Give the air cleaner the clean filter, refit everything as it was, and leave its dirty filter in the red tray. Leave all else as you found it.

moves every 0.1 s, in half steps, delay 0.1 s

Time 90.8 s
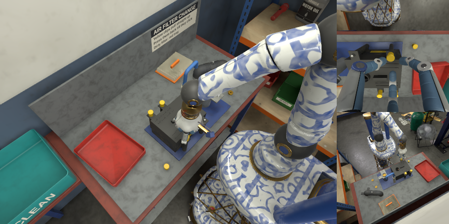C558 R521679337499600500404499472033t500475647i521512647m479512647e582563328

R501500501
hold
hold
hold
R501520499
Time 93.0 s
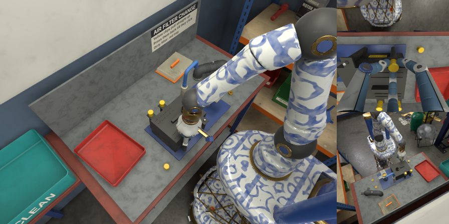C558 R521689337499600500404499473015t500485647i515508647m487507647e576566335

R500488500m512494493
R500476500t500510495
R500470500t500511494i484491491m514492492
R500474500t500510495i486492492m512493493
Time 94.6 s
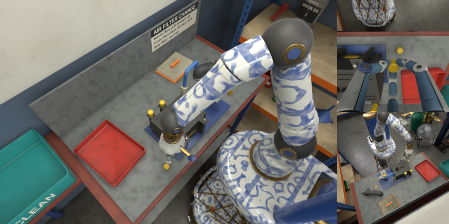C558 R503694318500600501404500473014t500486646i514508647m487508646e555575334

R449572447
R457580458501498501500
R474576473
R487564488
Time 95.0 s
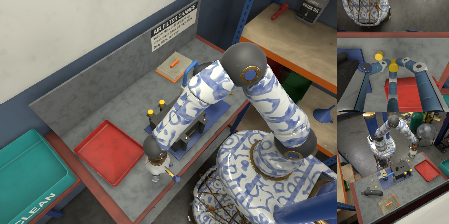C558 R492710306501600501404501472014t500486646i515508647m488508646e538587330

R497546497
R500532500
R501516501t500511495i483492491m514492492
Rt500510496i485493493m512493494
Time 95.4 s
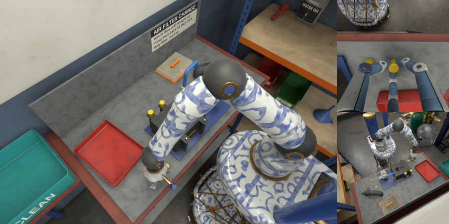C558 R491719305500600501404500472013t500486646i514507646m488508646e534592328

Rt500511495i483492491m514492492
Rt500512494i481491490m516491491
Rt500510495i485492492m513493493
Rt500503499i495497498m505498498
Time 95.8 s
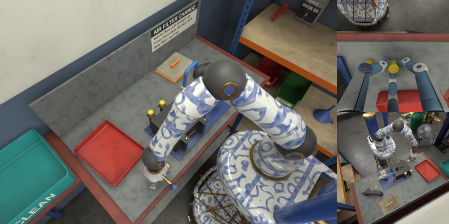C558 R491719305499600500404499472013t500486646i514508646m487507646e534592328

Rt500499500i501500500m500501500
Rt500498500i501501500m499501500
Rt500498500i501501500m498501500
Rt500498500i502501500m498501500
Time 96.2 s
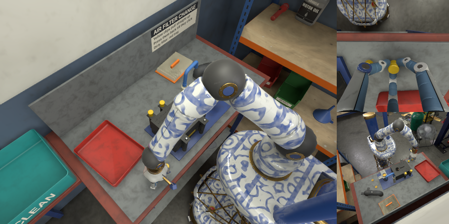C558 R491720305499600501404500472017t500484646i516508647m486508646e534592328

Rt500494500i505503500m495503500
Rt500492500i508505500m493504500
Rt500493500i508506500
Ri507505500
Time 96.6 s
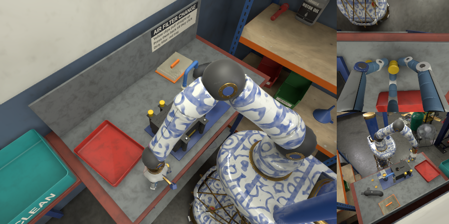C558 R491720306500600501404500472031t500477646i521512646m480512646e534592328

R500496500i505504500
R500482500
R500464500i499499500
R499446504i497497500
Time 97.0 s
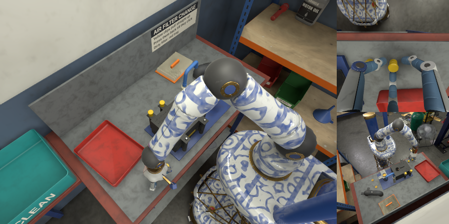C558 R491716306499600501404500472037t500475646i526515646m478513646e536589329

R499436510i496497500
R498430528
R495426550
R493434570
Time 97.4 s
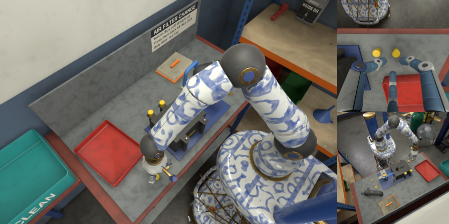C558 R491701312499600501404499472034t500475646i522512646m478513646e545581333

R493448581499500499500
R490458589e531494546
R491464592
R489468594
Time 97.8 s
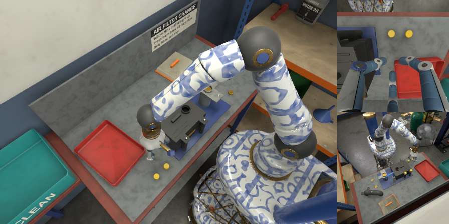C558 R488691331499600501404500472034t500475646i522512646m478513646e553579342

R489470594
R489470594500500500500
R491468592
R492470588
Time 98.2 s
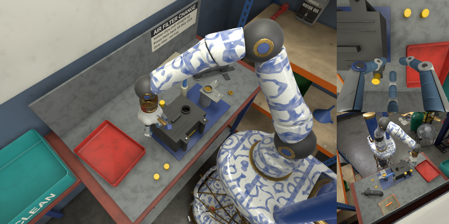C558 R486684352499600500404499472034t500475646i522512646m478513646e556580349

R493474581
R494480565500502500500
R496486543
R498492523
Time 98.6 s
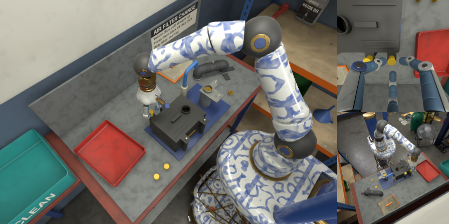C558 R484679366499600500404499472034t500475646i522512646m478513646e557582354

hold
hold
hold
hold
R497512497
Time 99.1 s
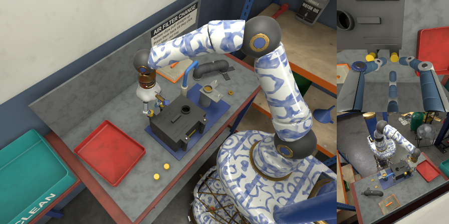C558 R484679367499600500404499472034t500475646i522512646m478513646e557583354

R497526494499498501500
R497532494
R500534497
R501532499
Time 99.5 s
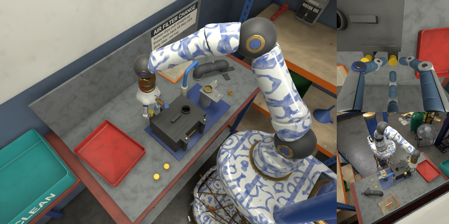C558 R483685366499600500404499472034t500475646i522512646m478513646e555585356

R500526500
R501514501
hold
R500500500
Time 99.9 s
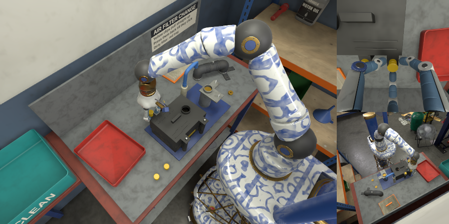C558 R484689366499600500404499472034t500475646i522512646m478513646e554586356

Rt500502500i499499500m502499500
Rt500504500i497498500m504498500
Rt500504500
Rt500504500i497499500m504498500
Rt500504500i497498500m504498500
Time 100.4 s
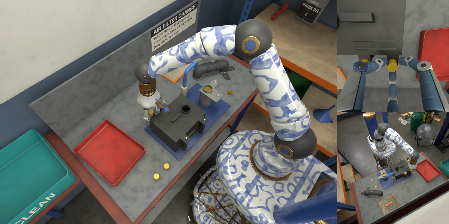C558 R483689366499600500404498472027t500479646i519511646m482511646e554586356

Rt500504500i497498500m504498500
Rt500504500i497498500m504498500
Rt500505500i497498500m504497500
Rt500499500i497498500m504497500
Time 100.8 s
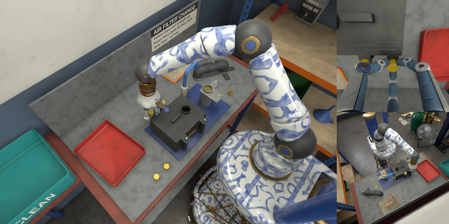C558 R484689366499600500404498472019t500483647i516509646m486509646e554586356

Ri497498501m500499500
Rt500504498i498499499m503498498
Rt500511496i492496496m509495495
Rt500515494i486493491m516491491
Rt500511496i488494494m513492493
R500496500i489494494
R500488500
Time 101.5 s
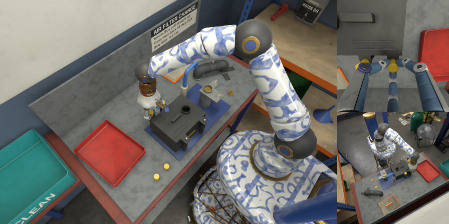C558 R484689366499600500404499472015t500485647i514508646m487508646e554586356

R499476499t500511494i488493493m514492492
R499468499t500512494i486492492m516491491
R500474500t500511494i488494493m514492492
R501486501t500510496i489494494m513492493
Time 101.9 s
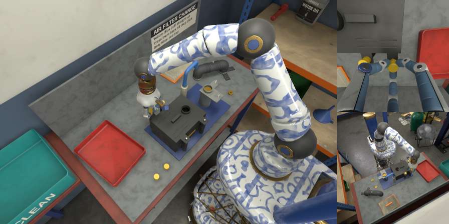C558 R483684366498600500404498472014t500485646i514508646m488508646e556584355

hold
hold
R500500500
R498500496
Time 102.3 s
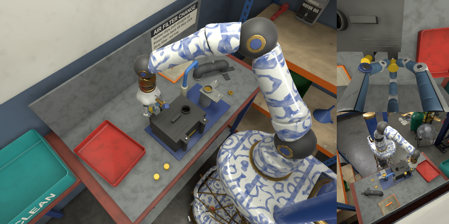C558 R484683366498600500404498472015t500485647i514508646m488508647e556584355

R498504476
R494510451
R492514424
R489516403501500501500e482494470
